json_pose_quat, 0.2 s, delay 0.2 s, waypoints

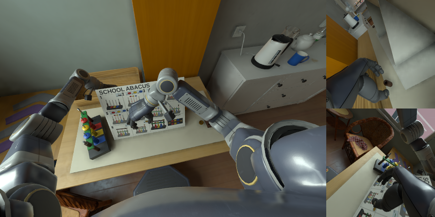R 343 30 210, 0 1 -100, -12 99 1, 46, tips 15 17 125, 23 77 126, 6 78 125, -10 40 66, -21 39 60. L 600 182 71, 0 0 -100, -4 100 0, 45, tips 15 -17 125, 24 -77 126, 6 -77 125, -10 -40 66, -22 -39 60. Base. Head -11 57. Camera 103 -14 689, 53 -11 -84, -20 -98 0
{"right": {"position": [0.343, 0.030, 0.210], "rotation": [0.003, -0.062, 0.998, 0.004], "gripper": 0.046, "thumb": [0.015, 0.017, 0.125], "index": [0.023, 0.077, 0.126], "middle": [0.006, 0.078, 0.125], "ring": [-0.010, 0.040, 0.066], "little": [-0.021, 0.039, 0.060]}, "left": {"position": [0.600, 0.182, 0.071], "rotation": [0.002, 0.019, -1.000, -0.002], "gripper": 0.045, "thumb": [0.015, -0.017, 0.125], "index": [0.024, -0.077, 0.126], "middle": [0.006, -0.077, 0.125], "ring": [-0.010, -0.040, 0.066], "little": [-0.022, -0.039, 0.060]}, "base": [0.000, 0.000, 0.000], "head": [-0.199, 1.001]}

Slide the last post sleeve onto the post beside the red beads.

{"right": {"position": [0.352, -0.070, 0.208], "rotation": [0.001, -0.056, 0.998, 0.002], "little": [-0.022, 0.039, 0.059]}, "left": {"position": [0.600, 0.181, 0.066], "rotation": [-0.001, 0.024, -1.000, 0.000], "thumb": [0.015, -0.018, 0.125], "ring": [-0.010, -0.041, 0.065], "little": [-0.021, -0.039, 0.060]}, "head": [-0.202, 1.001]}
